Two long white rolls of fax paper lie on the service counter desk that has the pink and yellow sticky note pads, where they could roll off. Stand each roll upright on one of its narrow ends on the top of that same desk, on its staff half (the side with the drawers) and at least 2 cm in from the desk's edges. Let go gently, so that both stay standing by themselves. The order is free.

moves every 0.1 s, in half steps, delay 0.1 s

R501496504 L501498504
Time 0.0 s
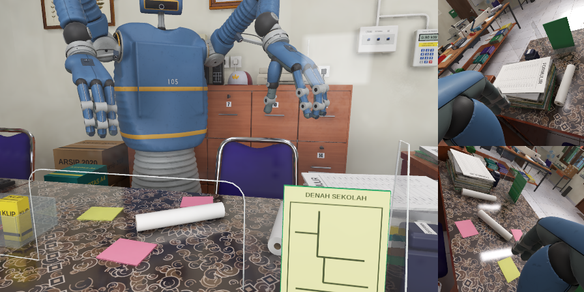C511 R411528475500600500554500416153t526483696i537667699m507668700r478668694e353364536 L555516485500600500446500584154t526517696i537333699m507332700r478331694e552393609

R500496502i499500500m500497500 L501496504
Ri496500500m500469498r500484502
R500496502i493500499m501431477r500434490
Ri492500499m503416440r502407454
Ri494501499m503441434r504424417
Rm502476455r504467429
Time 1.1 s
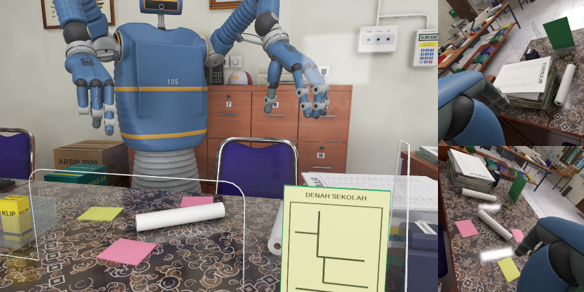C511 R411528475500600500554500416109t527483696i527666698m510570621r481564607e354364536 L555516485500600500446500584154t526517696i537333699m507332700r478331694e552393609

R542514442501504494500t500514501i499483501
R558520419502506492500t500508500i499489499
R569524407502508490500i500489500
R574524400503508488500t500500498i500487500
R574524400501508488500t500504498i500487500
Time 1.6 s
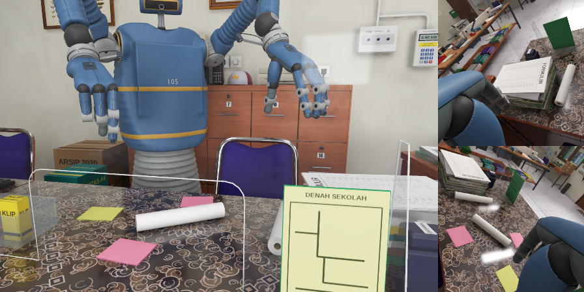C511 R422532460504600503550501414081t527499699i526643700m510570620r481564607e361374524 L555516485500600500446500584154t526517696i537333699m507332700r478331694e552393609

R572524400499508487500t500510500i500488500
R572526402499510487500t500512500i500487500
R572530402499510487500t500512500i500488500
R572534402499510487500t500511500i500495500 L499498504
R570538401496508489500t500511500i500495500
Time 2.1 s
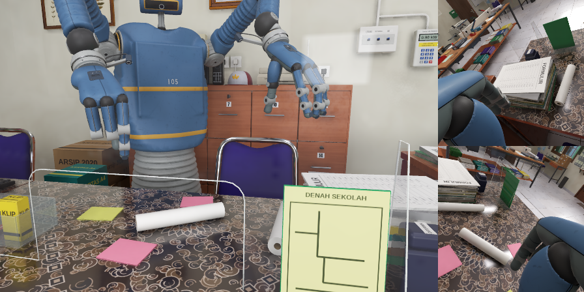C511 R438539438512599507545501411057t527513698i527623700m510570620r481564607e370389512 L555516485500600500446500584154t526517696i537333699m507332700r478331694e551392610

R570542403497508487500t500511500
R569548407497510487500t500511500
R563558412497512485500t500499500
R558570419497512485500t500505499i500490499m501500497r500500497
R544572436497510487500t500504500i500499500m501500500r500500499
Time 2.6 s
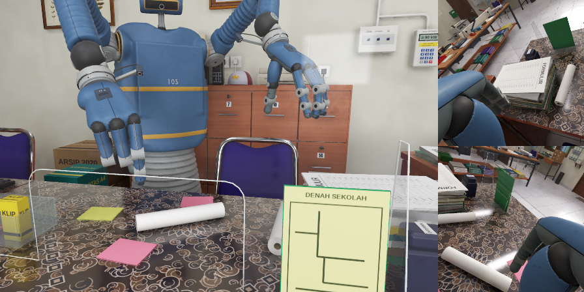C511 R454551417519598509540500408044t527525698i527620700m510570620r481564607e379410501 L555516485500600500446500584154t526517696i537333699m507332700r478331694e551392610

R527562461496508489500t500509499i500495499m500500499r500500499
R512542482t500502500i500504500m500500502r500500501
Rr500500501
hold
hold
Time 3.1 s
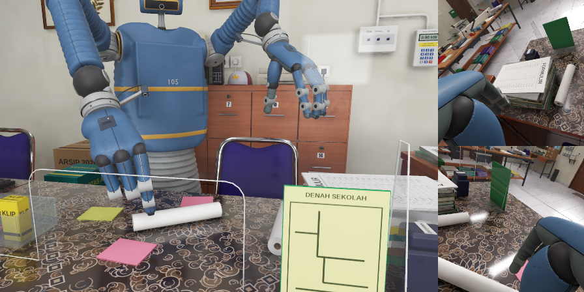C511 R459562409525597508536498407037t527531698i527618699m511570620r481564606e379422497 L555516485500600500446500584154t526517696i537333699m507332700r478331694e551392610

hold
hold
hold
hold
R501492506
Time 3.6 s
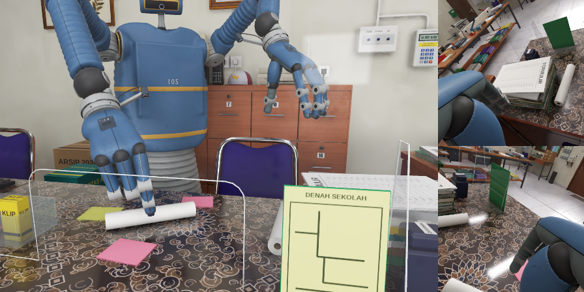C511 R459562409525597507536497407037t527531698i527619699m511570620r481564606e378422497 L555516485500600500446500584154t526517696i537333699m507332700r478331694e552392610

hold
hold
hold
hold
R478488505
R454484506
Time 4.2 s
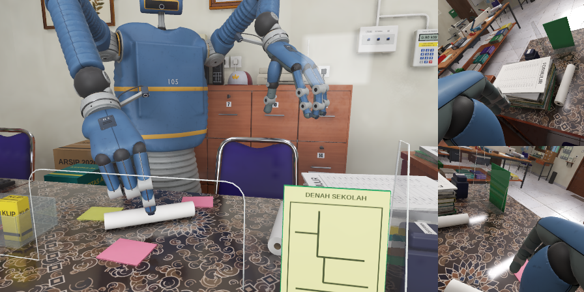C511 R459562410525597507536497407037t527531698i527619699m511570620r481564606e378421497 L555516485500600500446500584154t526517696i537333699m507332700r478331694e552392610

R422484509500502500500
R408490509
R416502509502502500500
R439510506
R468510505
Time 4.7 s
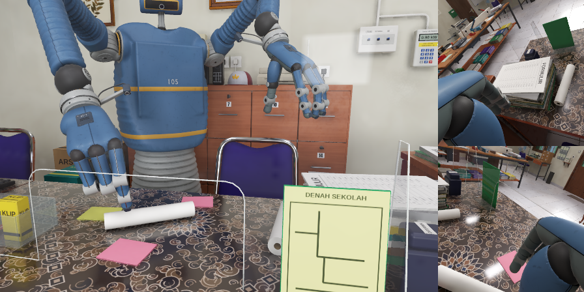C511 R443560411525597506535496406037t527531698i527619699m511570620r481564606e363419497 L555516485500600500446500584154t526517696i537333699m507332700r478331694e552392610

hold
hold
L501496504
hold
R499496504
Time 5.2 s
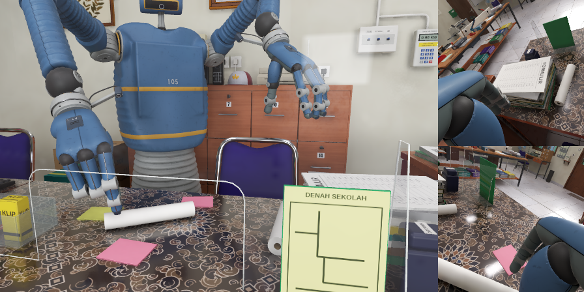C511 R441562411525597506535497406037t527531698i527619699m511570620r481564606e362420497 L555516485500600500446500584154t526517696i537333699m507332700r478331694e552392610

hold
R501506502t500504500i500497500
R501524502
R501540504t500506500i500497500
R499550504t500505500i500497500
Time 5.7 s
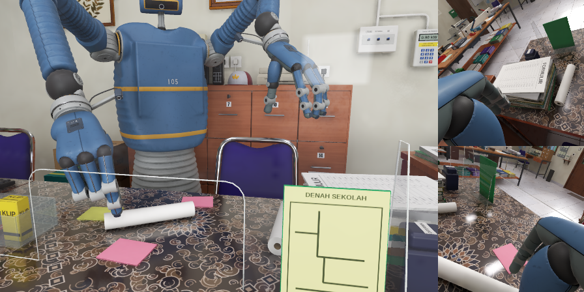C511 R441566411525597507535498406032t527535698i527616699m511570620r481564606e362423496 L555516485500600500446500584154t526517696i537333699m507332700r478331694e552392610

R499542504t500505500
R500532502t500505500i500497500
R501518504i500497500
R501508504t500503500i500497500
R499502504t500503500i500497500
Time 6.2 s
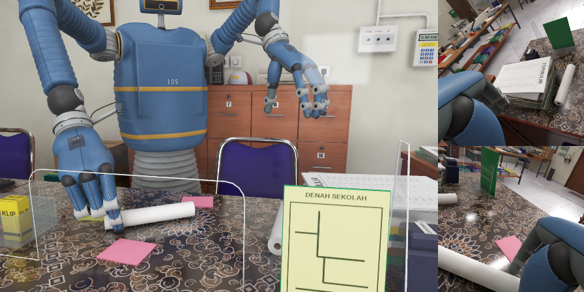C511 R441573411525597507535498406023t527542698i528612699m511570620r481564606e362430495 L555516485500600500446500584154t526517696i537333699m507332700r478331694e552392610

Ri500497500
Rt500503500i500497500
Rt500503500i500497500
Rt500503500i500497500
Rt500503500i500501500
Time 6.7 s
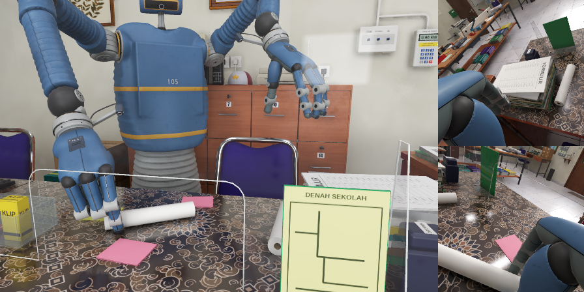C511 R440574411525597507535498406017t527546698i528609700m511570620r481564606e362430495 L555516485500600500446500584154t526517696i537333699m507332700r478331694e552392610

Rt499503500
Rt500499500i499500500
R501496502t500502499i500496499m500500498r500500499
Rt500505499i501492499m500499495r500500495
Rt500507498i501491498m500499495
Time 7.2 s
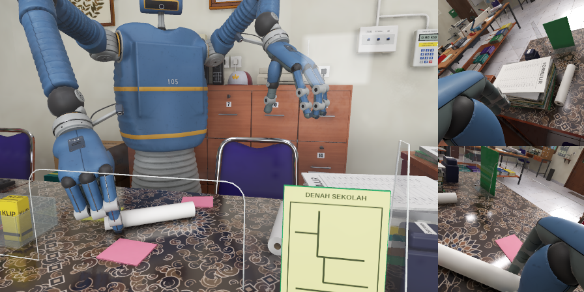C511 R441574411525597507535498406016t527547698i528608699m511569618r481565604e362430495 L555516485500600500446500584154t526517696i537333699m507332700r478331694e552392610

Ri501493499m500499495r500500495
Rt500505499i500496499m500500495r500500495
Rt500502500i500499500m500500495r500501495
Ri500498500m500500495r500501496
R499484504m500501496r500502497
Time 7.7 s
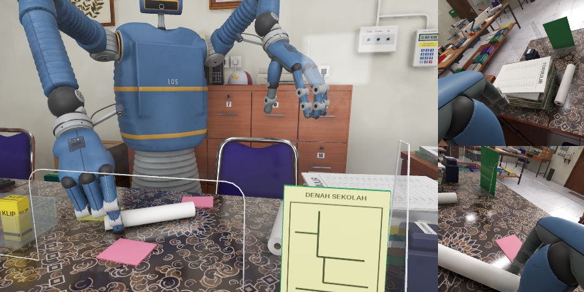C511 R441574411525597507535498406015t527547698i528608700m511569609r481565596e362430495 L555516485500600500446500584154t526517696i537333699m507332700r478331694e552392610

R501466504m500502498
R501434502
R503404503t500504499i500496499m500501499
R505382503500500500500t501505499i501495499m500501498r500501499
R507370506t501506499i501494499m500501497r500501498
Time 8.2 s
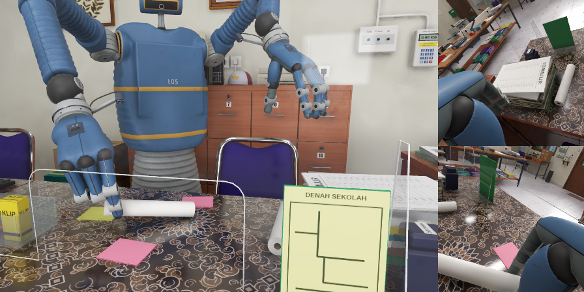C511 R441560411526596506534496406016t527547698i528608700m511571606r481567594e361419497 L555516485500600500446500584154t526517696i537333699m507332700r478331694e552392610

R507366504t501507499i501493499m500501497r500501497
R507370504t500507498m500500497r500501497
R507382504t500508498i501492498
R505398503i501491498m500500498
R505424505
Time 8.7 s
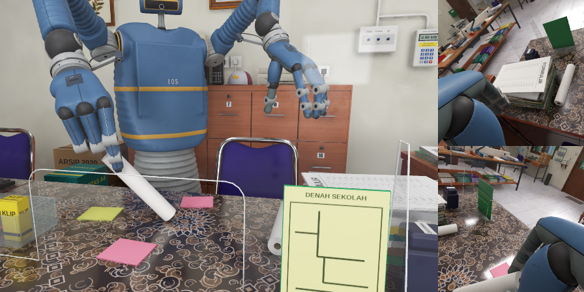C511 R442535412526596506534496406015t527548698i528607700m511572602r481569591e364399506 L555516485500600500446500584154t526517696i537333699m507332700r478331694e552393610

R503446505
R503470503
R501484502
hold
hold
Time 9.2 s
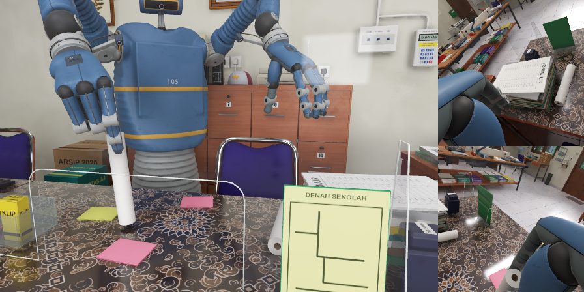C511 R443529412525597506534497406015t526548698i528607700m511572601r481569591e365395508 L555516485500600500446500584154t526517696i537333699m507332700r478331694e552392610

hold
hold
R501496504497500503500
R503500505493500511500
R505504505490500518500
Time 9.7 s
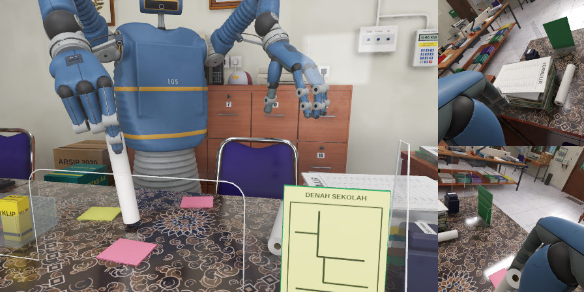C511 R443529412523597505534497406015t526548698i528607700m511572601r481569591e367394508 L555516485500600500446500584154t526517696i537333699m507332700r478331694e552392610

R509504506489500522500
R507504506491500521500
R505504505
R499504504t502508498r500500499
R497504503498500501500
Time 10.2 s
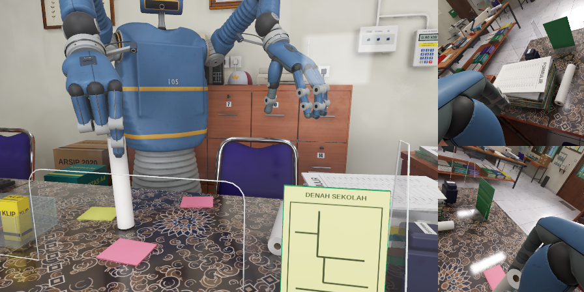C511 R443531412512599500535496406015t527548698i528607700m511572601r481569590e382390512 L555516485500600500446500584154t526517696i537333699m507332700r478331694e552392610

R497504503
R501504504
R501494504
hold
hold
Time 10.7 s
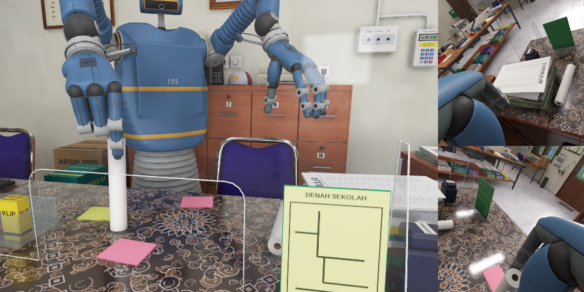C511 R443532412512599499535495406015t527548697i528607700m511572601r481569590e382390512 L555516485500600500446500584154t526517696i537333699m507332700r478331694e552392610

hold
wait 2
R500496502t501506499i501494499
R498496500t500502500i500498500
R496496499t500499500i500501500
R494496499t500498500i500502500
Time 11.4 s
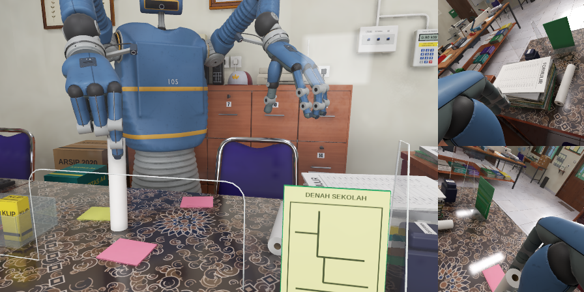C511 R443532412512599499535495406016t527547698i528608700m511572601r481569590e382391511 L555516485500600500446500584154t526517696i537333699m507332700r478331694e552392610

R496496501t500497500i500503500
Rt500495500i499504500m500500501r500500501
Rt500486500i499510500m500499508r500498507
Ri499508500m500497512r500496510
Rt499491500m499498512r500496511
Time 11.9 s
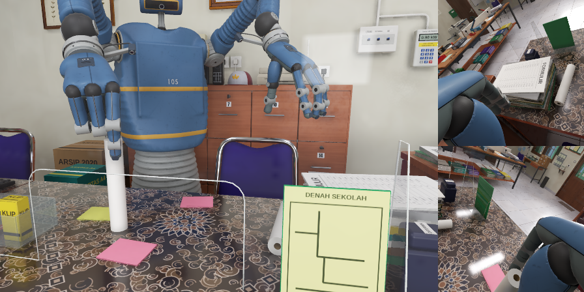C511 R442532411512599499535495406031t527537698i527617700m511571606r481567594e381391511 L555516485500600500446500584154t526517696i537333699m507332700r478331694e552392610

Rm499500509r500499509
Rm499501506r500500506
hold
Ri500499500
R503480503m500500501r500500501
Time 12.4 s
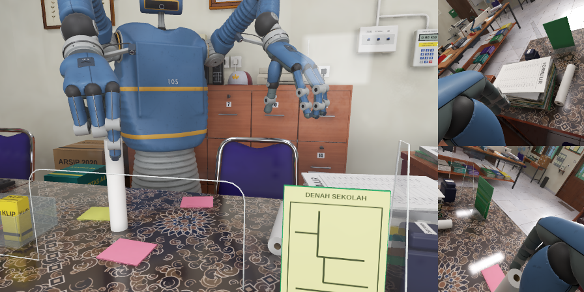C511 R442532411512599499535495406037t526531698i527620700m510570618r481565606e381391511 L555516485500600500446500584154t526517696i537333699m507332700r478331694e552392610

R508456502498498501500
R524432502491492502500
R545420500480482506500m500501501
R572428498473474508500
R594442493469470509500t500503500i500498500
